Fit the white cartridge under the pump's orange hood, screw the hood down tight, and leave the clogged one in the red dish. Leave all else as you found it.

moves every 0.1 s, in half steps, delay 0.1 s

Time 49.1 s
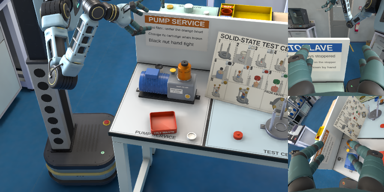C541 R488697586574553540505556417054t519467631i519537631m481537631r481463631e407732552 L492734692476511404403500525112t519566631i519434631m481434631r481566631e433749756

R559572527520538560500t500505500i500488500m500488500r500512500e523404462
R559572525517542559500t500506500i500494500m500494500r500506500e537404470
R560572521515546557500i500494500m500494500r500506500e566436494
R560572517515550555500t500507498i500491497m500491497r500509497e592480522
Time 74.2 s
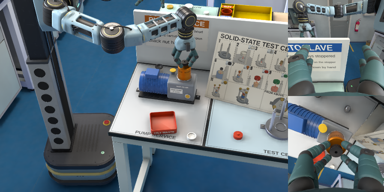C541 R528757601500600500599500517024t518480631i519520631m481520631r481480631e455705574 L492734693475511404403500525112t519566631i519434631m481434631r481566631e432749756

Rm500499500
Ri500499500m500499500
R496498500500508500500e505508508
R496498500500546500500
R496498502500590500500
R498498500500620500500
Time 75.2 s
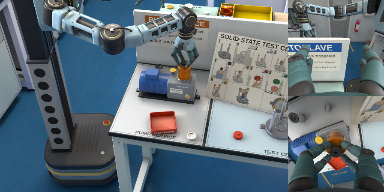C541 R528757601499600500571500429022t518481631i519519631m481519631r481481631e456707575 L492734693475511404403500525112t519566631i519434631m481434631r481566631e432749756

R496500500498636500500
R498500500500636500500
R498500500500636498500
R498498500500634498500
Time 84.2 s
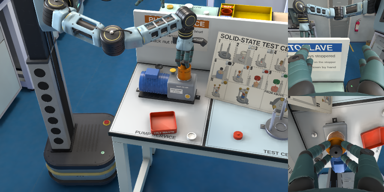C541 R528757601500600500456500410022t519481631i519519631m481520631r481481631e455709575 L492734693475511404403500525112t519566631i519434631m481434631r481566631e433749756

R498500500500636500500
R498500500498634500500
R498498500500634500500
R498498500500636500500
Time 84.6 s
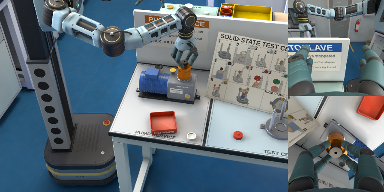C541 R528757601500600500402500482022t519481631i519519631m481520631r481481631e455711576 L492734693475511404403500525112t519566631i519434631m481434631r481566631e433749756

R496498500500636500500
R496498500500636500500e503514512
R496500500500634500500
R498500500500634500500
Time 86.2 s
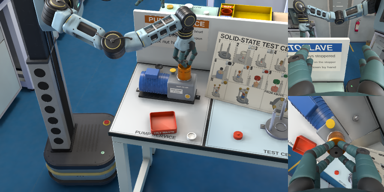C541 R528757601500600500580500560004t519490630i519510630m481512631r481490630e455717579 L492734693475511404403500525112t519566631i519434631m481434631r481566631e432749756

R498498500500492500500r500516493
R498496500500454500500t500508496i500485493m500484493r500515493
R496496500500410500500i500486494m500486494r500514494
R496496498500378500500t499507497
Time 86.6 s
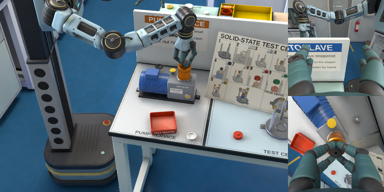C541 R528757601500600500570500572000t519493629i519508630m481508630r481491630e455717579 L492734693476511404403500525112t519566631i519434631m481434631r481566631e432749756

R496496498500368500500t499509496i500484492m500484492r500516492
R496496500500366500500t499510495i500482490m500482490r500518490e502494500
R496496500500364500500t500511495i500480489m500480489r500520489
R496496500500364500500
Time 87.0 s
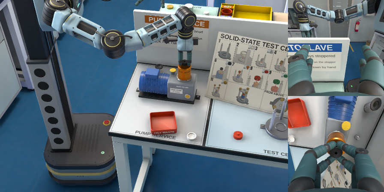C541 R528757601500600500487500599000t519493629i519507630m481508630r481492630e455715578 L492734693475511404403500525112t519566631i519434631m481434631r481566631e432749756

R496496498500364500500
R496496498500364500500
R496496500500364500500i500482490m500482490
R496496498500364500500r500519490
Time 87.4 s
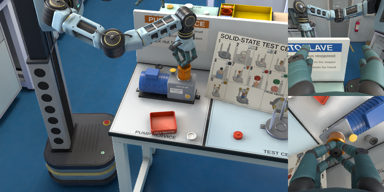C541 R528757601500600500424500565000t519494629i519507630m481507630r481492630e455713577 L492734693475511404403500525112t519566631i519434631m481434631r481566631e432749756

R496496500500364500500
R496496500500366500500
R498496500500366500500t499509496i500483491m500483491r500518491
R496496500500364500500
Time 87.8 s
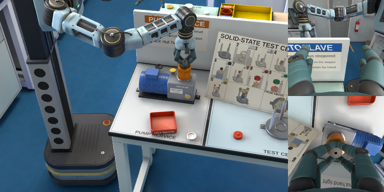C541 R528757601500600500401500488000t519494629i519507630m481507630r481492630e455711576 L492734693475511404403500525112t519566631i519434631m481434631r481566631e432749756

R496496500500364500500m500484491
R496496500500364500500i500484492m500484492
R496496500502364500500t499509496m500485492r500517492
R496496500502364500500i500485492r500516492
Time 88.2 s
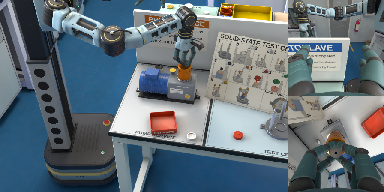C541 R528757601500600500442500419000t519493629i519508630m481507630r481492630e455709575 L492734692475511404403500525112t519566631i519434631m481434631r481566631e432749756

R496496500500364500500t499508496
R496496500500364500500i500486493m500486493r500515493
R496496500500364500500t499508497
R496496500500366500500m500487493
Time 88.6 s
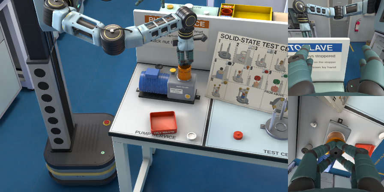C541 R528757601500600500521500402000t519493629i519508630m481507630r481491630e455708575 L492734693475511404403500525112t519566631i519434631m481434631r481566631e432749756

R496496500500366500500
R496498500500364500500t500507497i500487494m500488494r500514494
R496498500500364500500t500506497i500488494m500488494r500513494
R496498500500364500500t499500499i500495497m500496497r500505497
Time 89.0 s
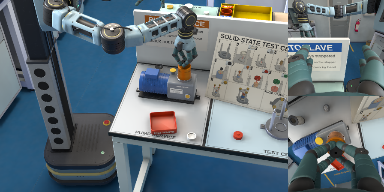C541 R528757601500600499586500450000t519493630i519508630m481508630r481491630e456706575 L492734693475511404403500525112t519566631i519434631m481434631r481566631e432749756

R496498500500372500500t499488501i500509500m500510500r500491500
R496498500500410500500t499480502i500518501m500519501r500482501
Rt500480501i500520501m500519501r500481501
Rm500515501
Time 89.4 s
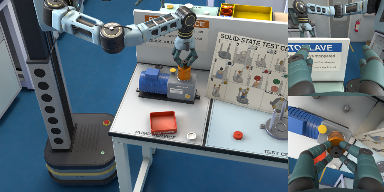C541 R528757601500600499599500515024t518479631i519519631m481519630r481481631e455705574 L492734693475511404403500525112t519566631i519434631m481434631r481566631e432749756

Rt500496500i500506500m500506500r500494500
hold
R498498500500508500500
R498498500500544500500
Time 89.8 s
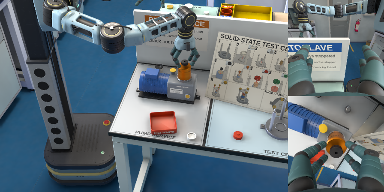C541 R528757601500600499599500517041t519471631i519528631m481528631r481472631e455705574 L492734693475511404403500525112t519566631i519434631m481434631r481566631e433749756

R498498498500588500500
R496498500500618500500e503512508
R496498500500630500500
R496498500500632500500
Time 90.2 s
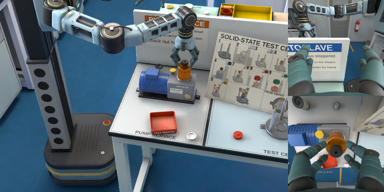C541 R528757601500600500590500457041t519472631i519528631m481528631r481472631e456707575 L492734693475511404403500525112t519566631i519434631m481434631r481566631e432749756

R498500500500634500500
R498500500500634498500
R496500500500634498500
R494498501500632500500
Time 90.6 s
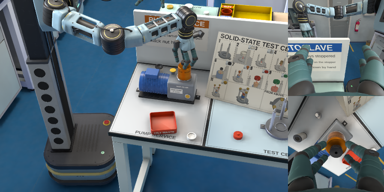C541 R528757601500600500530500404041t519472631i519528631m481528631r481472631e455708575 L492734693475511404403500525112t519566631i519434631m481434631r481566631e433749756

R492498501500632500500
R492498503500634500500
R492498505498634500500
R495498509500634500500
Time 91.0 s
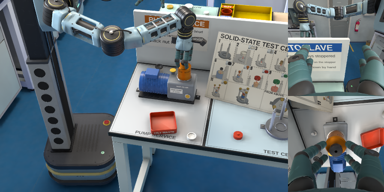C541 R527757601500600500460500408041t519472631i519528631m481528631r481472631e455709575 L492734693475511404403500525112t519566631i519434631m481434631r481566631e433749756

R497500512500632500500
R501500512500634500500
R505498510500634500500e508512521
R507498509500634500500
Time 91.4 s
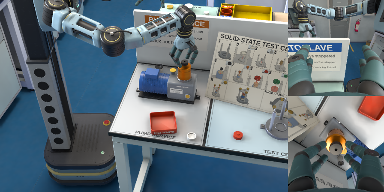C541 R527757603500600500406500467041t519472631i519528631m481528631r481472631e455710576 L492734693475511404403500525112t519566631i519434631m481434631r481566631e433749756

R511498507500632500500
R512500503498632500500
R516498499500632500500
R516498495500634500500
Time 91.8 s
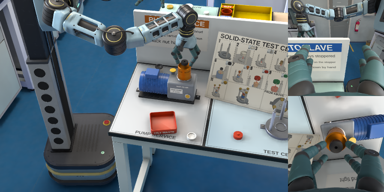C541 R530757604500600500416500555041t519472631i519528631m481528631r481472631e457712580 L492734693476511404403500525112t519566631i519434631m481434631r481566631e432749756

R513498491500634500500
R509498485498634500500
R504500482498632500500
R500500478500632500500
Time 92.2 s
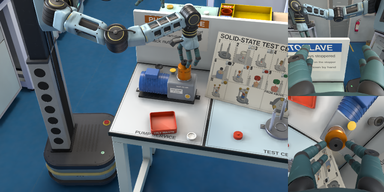C541 R532757602500600500473500596041t519472631i519528631m481528631r481472631e458711582 L492734693476511404403500525112t519566631i519434631m481434631r481566631e432749756

R494500478500632498500t500505500i500495500m500496500r500505500
R490498479500634498500
R486498481500626500500t500505500i500495500m500495500r500505500
R489498487500588500500t500505500i500495500m500496500r500505500e496514500
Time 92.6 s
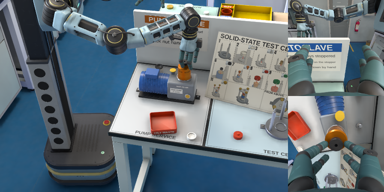C541 R532757599500600500552500586033t519476631i519525631m481525631r481475631e458713581 L492734693475511404403500525112t519566631i519434631m481434631r481566631e432749756

R493498495500544500500m500496500
Rt500502499i500497499r500503499
Rt500507497i500488496m500489497r500511496
Rt500513495i500479492m500481493r500519493
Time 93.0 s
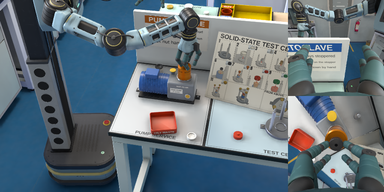C541 R531757597500600500574500567026t518479631i519522631m481519630r481482630e457715581 L492734693476511404403500525112t519566631i519434631m481434631r481566631e432749756

R498498500500494500500t500515495i500477491m500480492r500520492
R501498506500460500500t500516495i500476491m500485494r500515494
R505498512500422500500t500513496i500479493m500495499r500505499
R505498516500394500500t500509497i500484495m500501501r500499501
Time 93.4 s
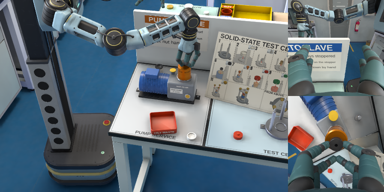C541 R531757598500600500564500577023t519481630i519521630m481506626r481495626e457715581 L492734693475511404403500525112t519566631i519434631m481434631r481566631e432749756

R504498518500384500500t500507499i500489497m500504502r500496502
R500498518500382500500t500505499i500491498m500506502r500494502
R498498518500380500500t500504499i500493498m500507502r500493502
R494498519500380500500t500503499i500495499m500507502r500493502
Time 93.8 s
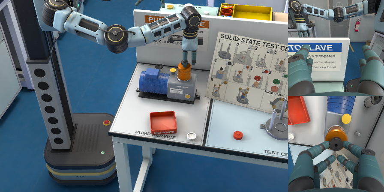C541 R532757601500600500500500600025t519480631i519521631m481511628r481490628e458712583 L492734693475511404403500525112t519566631i519434631m481434631r481566631e432749756

R490498517500380500500i500496499m500506502r500494502
R485498515502382500500t500502499i500496499m500505501
R483498514502382500500
R481498512502382500500t500504499i500494498m500499500r500501500
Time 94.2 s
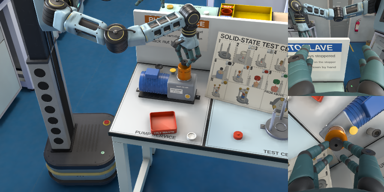C541 R531757604500600500433500574026t519479631i519522631m481518630r481484630e458711582 L492734693475511404403500525112t519566631i519434631m481434631r481566631e432749756

R479498510500380500500t500507498i500489497m500494498r500506498
R478498504500380500500t500511497i500484495m500488496r500511496
R478498502500382500500
R478498498500382500500t500509498i500488496m500496499r500503499
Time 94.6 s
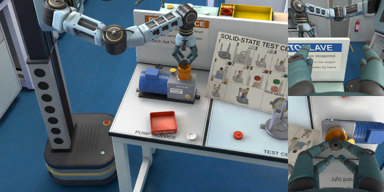C541 R528757606500600500400500501024t519480631i519520631m481509627r481492627e456711578 L492734693475511404403500525112t519566631i519434631m481434631r481566631e432749756

R477498494500382500500t500506498i500491497m500503501r500496501
R479498490500380500500t500505499i500494498m500507502r500493502e493502485
R481498488500380500500t500504499i500495499m500508502r500493502
R485498485500382502500t500503499i500496499m500507502r500494502
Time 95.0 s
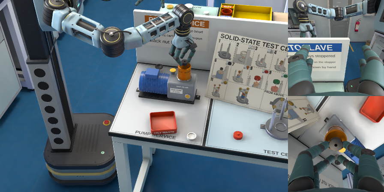C541 R525757605500600500425500434025t519479631i519521631m481514629r481487628e454711574 L492734693475511404403500525112t519566631i519434631m481434631r481566631e432749756

R486498483500382502500i500497500r500495502
R490498483500382500500t500505499i500494499m500501501r500499501
R492498481502380500500t500507498i500490497m500496499r500504499
R496498480502380500500t500508498i500489496m500493498r500507498
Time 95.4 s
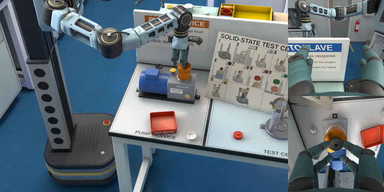C541 R523757602500600500479500402025t519480631i519521631m481517630r481484630e453710572 L492734693475511404403500525112t519566631i519434631m481434631r481566631e432749756

R500498480500382500500t500506499i500490497m500496499r500504499
R504498482500382500500t500505499i500493498m500501500r500499500
R506498483500382500500t500504499i500495498m500504501r500496501
R509498485500380500500t500503499i500496499m500505501r500495501
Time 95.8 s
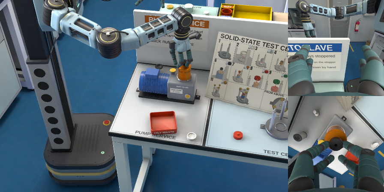C541 R524757599500600500550500413025t519479631i519521631m481513629r481488629e452708570 L492734693475511404403500525112t519566631i519434631m481434631r481566631e432749756

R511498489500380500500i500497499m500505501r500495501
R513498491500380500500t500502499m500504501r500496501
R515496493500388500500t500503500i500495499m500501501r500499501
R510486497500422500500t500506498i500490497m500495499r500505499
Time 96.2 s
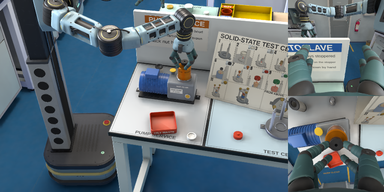C541 R527756596500600500597500476026t519479631i519522631m481519630r481483630e454706572 L492734692476511404403500525112t519566631i519434631m481434631r481566631e432749756

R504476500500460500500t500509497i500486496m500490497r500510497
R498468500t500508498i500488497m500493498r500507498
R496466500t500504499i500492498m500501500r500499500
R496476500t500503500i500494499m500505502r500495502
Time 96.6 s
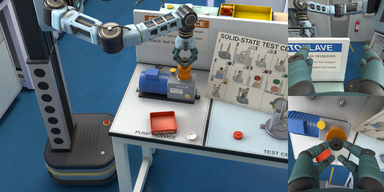C541 R527752596500600500600500494024t519480631i519521631m481512628r481490628e455704572 L492734693475511404403500525112t519566631i519434631m481434631r481566631e432749756

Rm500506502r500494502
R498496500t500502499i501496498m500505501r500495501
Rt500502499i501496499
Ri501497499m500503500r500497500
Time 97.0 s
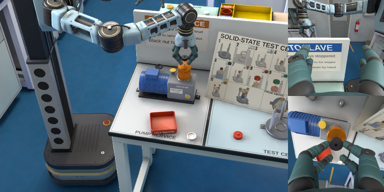C541 R527750596500600500600500494026t519480631i519521631m481517630r481484630e455703572 L492734693475511404403500525112t519566631i519434631m481434631r481566631e432749756

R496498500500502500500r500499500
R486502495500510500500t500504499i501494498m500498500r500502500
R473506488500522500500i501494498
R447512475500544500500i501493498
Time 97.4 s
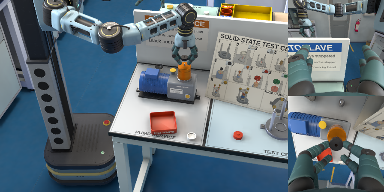C541 R526751595500600500599500488025t519480631i519521631m481518630r481484630e453704570 L492734693475511404403500525112t519566631i519434631m481434631r481566631e432749756

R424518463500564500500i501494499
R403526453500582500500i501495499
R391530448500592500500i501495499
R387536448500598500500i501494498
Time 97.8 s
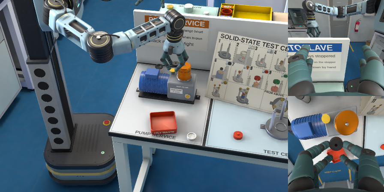C541 R513754589500600499588499453025t519480631i519521631m481517630r481485630e445706561 L492734693475511404403500525112t519566631i519434631m481434631r481566631e432749756

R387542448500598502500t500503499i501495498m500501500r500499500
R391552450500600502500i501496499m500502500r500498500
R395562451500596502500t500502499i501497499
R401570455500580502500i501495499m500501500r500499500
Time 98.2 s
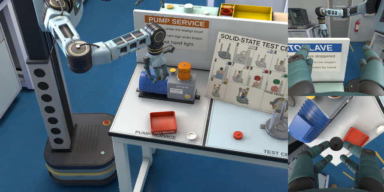C541 R494763580500600499546499411025t519480631i519522631m481518630r481483630e427707548 L492734692475511404403500525112t519566631i519434631m481434631r481566631e433749756

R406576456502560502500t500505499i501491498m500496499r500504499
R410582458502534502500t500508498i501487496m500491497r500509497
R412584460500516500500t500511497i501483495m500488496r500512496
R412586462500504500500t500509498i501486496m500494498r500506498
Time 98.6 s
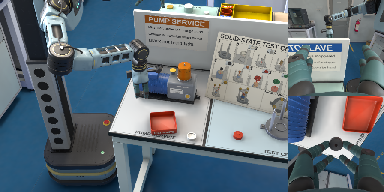C541 R478777572500600500513500401024t519480631i519521631m481513628r481488628e411704542 L492734692475511404403500525112t519566631i519434631m481434631r481566631e433749756

R414584462t500506499i501490497m500501501r500499501
R425580467t500504499i501492498m500506502r500494502
R439574473t500503499i501494498m500507502r500493502
R460566484t500503499i501496499m500507502r500493502
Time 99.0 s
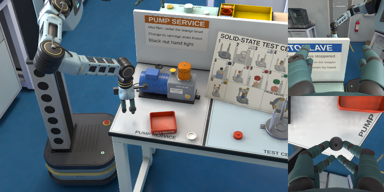C541 R464792566500600500512500401025t519480631i519521631m481512628r481489628e402700540 L492734692475511404403500525112t519566631i519434631m481434631r481566631e433749756

R479556492t500502500i501497499
R492540499i501497499m500504501r500496501
R496528502t500501500i501498500
R498514502i500499500m500499500r500501500
